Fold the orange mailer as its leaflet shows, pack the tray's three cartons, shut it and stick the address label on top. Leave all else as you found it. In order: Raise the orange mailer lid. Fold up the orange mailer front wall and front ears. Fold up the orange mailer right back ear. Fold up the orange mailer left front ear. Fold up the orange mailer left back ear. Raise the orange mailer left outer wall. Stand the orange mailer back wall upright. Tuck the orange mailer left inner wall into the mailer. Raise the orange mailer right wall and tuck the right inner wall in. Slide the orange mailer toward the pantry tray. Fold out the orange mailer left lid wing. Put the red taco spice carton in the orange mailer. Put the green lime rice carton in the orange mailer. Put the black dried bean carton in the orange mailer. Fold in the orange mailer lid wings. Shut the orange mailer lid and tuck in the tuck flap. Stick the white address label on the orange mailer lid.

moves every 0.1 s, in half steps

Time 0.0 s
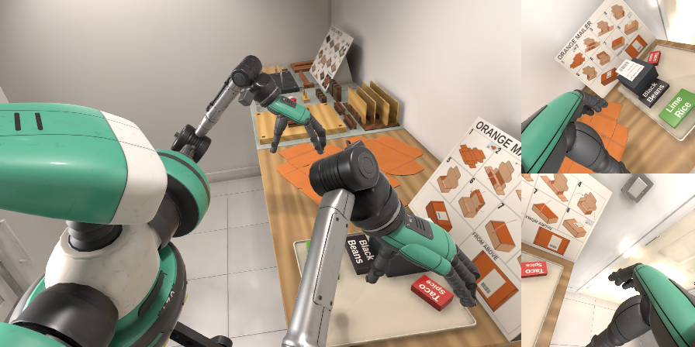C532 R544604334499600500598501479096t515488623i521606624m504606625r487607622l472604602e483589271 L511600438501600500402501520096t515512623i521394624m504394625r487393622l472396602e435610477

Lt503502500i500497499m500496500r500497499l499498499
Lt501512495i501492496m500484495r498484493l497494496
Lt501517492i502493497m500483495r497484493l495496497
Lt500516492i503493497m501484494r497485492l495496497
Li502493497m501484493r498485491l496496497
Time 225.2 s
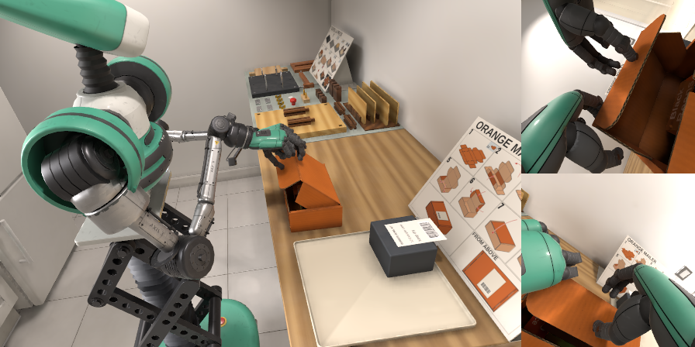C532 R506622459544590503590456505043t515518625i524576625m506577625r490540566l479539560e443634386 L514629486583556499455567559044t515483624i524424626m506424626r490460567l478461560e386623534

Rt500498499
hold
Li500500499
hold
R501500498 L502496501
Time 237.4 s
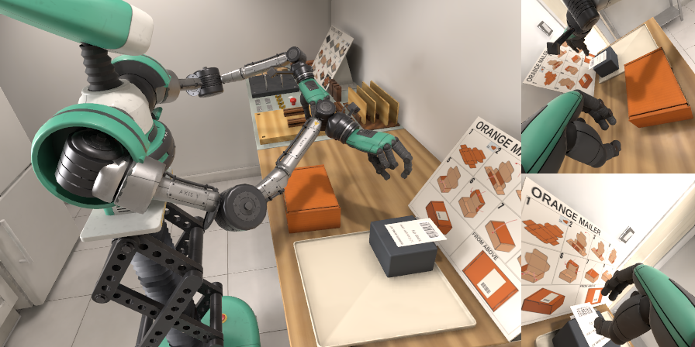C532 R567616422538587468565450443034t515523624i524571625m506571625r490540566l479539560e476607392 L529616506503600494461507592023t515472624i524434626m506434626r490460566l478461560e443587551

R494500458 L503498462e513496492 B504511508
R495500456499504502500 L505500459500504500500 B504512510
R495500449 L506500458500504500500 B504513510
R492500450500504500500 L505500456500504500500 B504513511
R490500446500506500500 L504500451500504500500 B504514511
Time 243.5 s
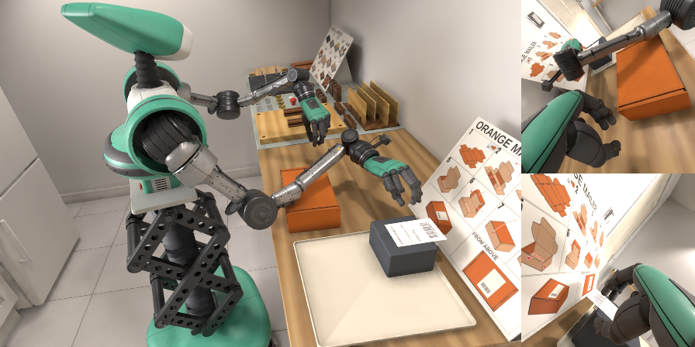C532 R578638423527576440535435433034t515523624i524571625m506571625r490540566l479539560e482639432 L530631506503600494461507592023t515472624i524434626m506434626r490460566l478461560e454617568

R528518503486530492500
R526520499488528493500
R520522493489522495500
R514520488492518494500
R509518487495512496500
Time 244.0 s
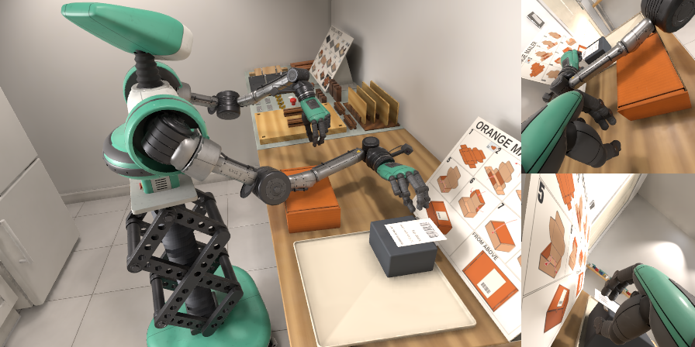C532 R583642422517568428517426434034t515523624i524571625m506571625r490540566l479539560e492628442 L530631506503600494461507592023t515472624i524434626m506434626r490460566l478461560e454617568

R507514490497510498500
R503508492
hold
hold
hold
hold
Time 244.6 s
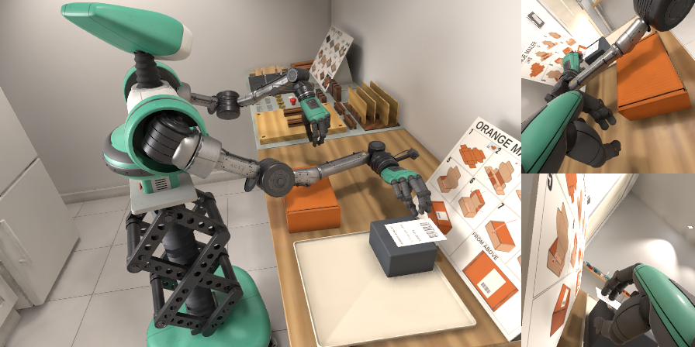C532 R584644420514566426511425435034t515523624i524571625m506571625r490540566l479539560e494624444 L530631506503600494461507592023t515472624i524434626m506434626r490460566l478461560e454617568

hold
R500502500
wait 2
R498498499
hold
R500500497
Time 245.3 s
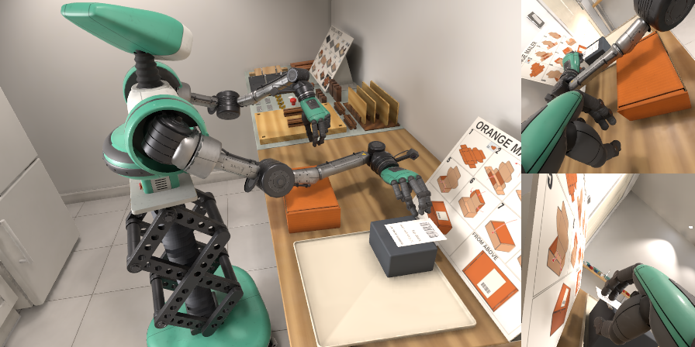C532 R584645420514566426512425435034t515523624i524571625m506571625r490540566l479539560e494625444 L530631506503600494461507592023t515472624i524434626m506434626r490460566l478461560e454617568

R502500487
R505498474
R506498462
R507500460
R506500465
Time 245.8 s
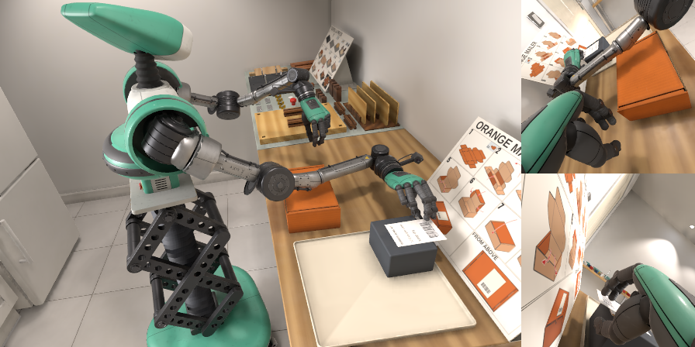C532 R586645413514566426511425435034t515523624i524571625m506571625r490540566l479539560e494625440 L530631506503600494461507592023t515472624i524434626m506434626r490460566l478461560e454617568

R505498474
R502498484
hold
hold
hold
Rt500504500i500495500m500496500
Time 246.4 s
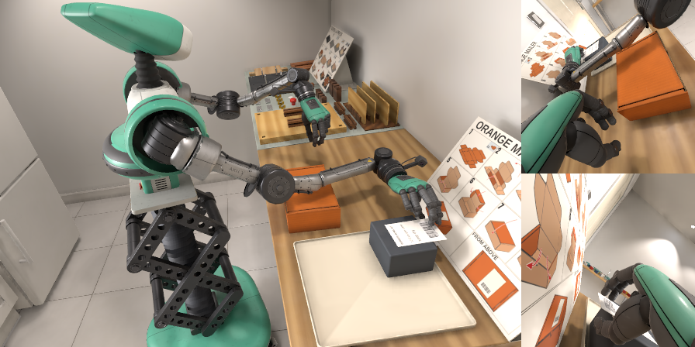C532 R586644409514566426512425435034t515523624i524571625m506571625r490540566l479539560e494626438 L530631506503600494461507592023t515472624i524434626m506434626r490460566l478461560e454617568

hold
Ri500495500m500496500
Rt500503500i500495500m500496500
Rt500503500i500495500m500496500
Ri500495500m500496500
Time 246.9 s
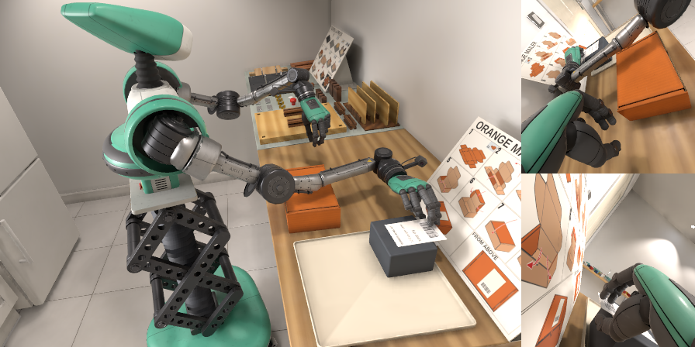C532 R586645409514566426512425435022t515528624i524563625m506565625r490540566l479539560e494626438 L530631506503600494461507592023t515472624i524434626m506434626r490460566l478461560e454617568

Rt500503500i500495500m500496500
Rt499503500i500495500m500496500
Rt499503500i500495500m500496500
Rt500504500i500495500m500496500
Rt500504500i500499499m500495500
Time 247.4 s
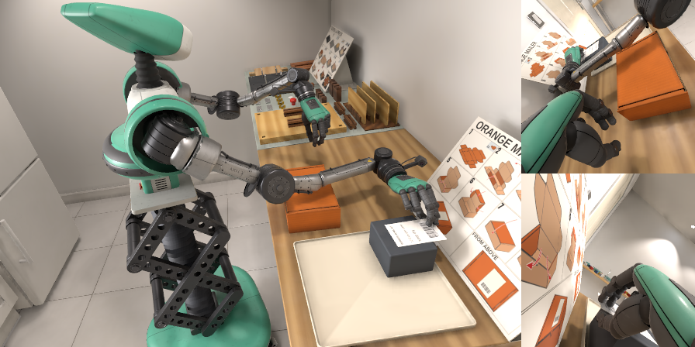C532 R586644409514566426512425435012t515531624i524558626m506560625r490540566l479539560e494626438 L530631506503600494461507592023t515472624i524434626m506434626r490460566l478461560e454617568

Rt500504500i500500499m500495500
Rt500504500m500501500
Rt500504500m500501499
R500502500t500504500i500501500
Rt500504500
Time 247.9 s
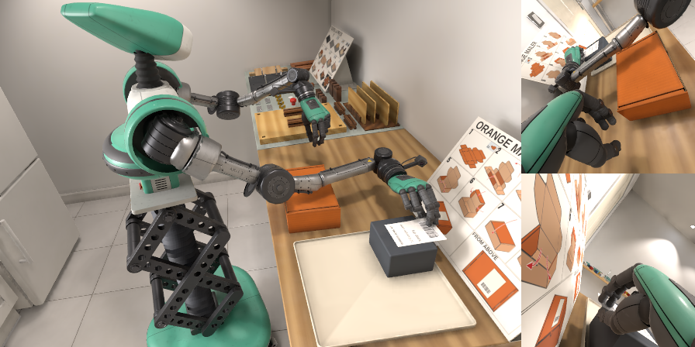C532 R586644409514566426512425435006t515537624i524558625m507559625r490540566l479539560e494626439 L530631506503600494461507592023t515472624i524434626m506434626r490460566l478461560e454617568

Rt500504500
Rt500504500i500501500
Rt500501500
Rt500504498i499498499m500498499r500501498l500501499
Rt501507497i499495499m499496499r500500497l501500497
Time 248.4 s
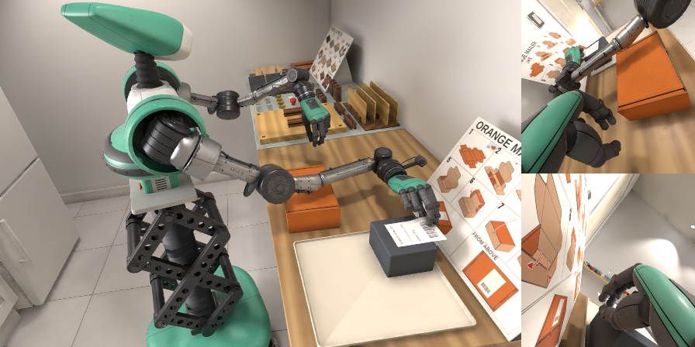C532 R586644409514566426512425435002t515542624i524559625m507559625r490540566l478539559e494626439 L530631506503600494461507592023t515472624i524434626m506434626r490460566l478461560e454617568

Rt501508496m499495498l501501497
Rr500500497
Ri499495498r500500497l501500497
Rr500500497l500500498
Rr500500497l500500498
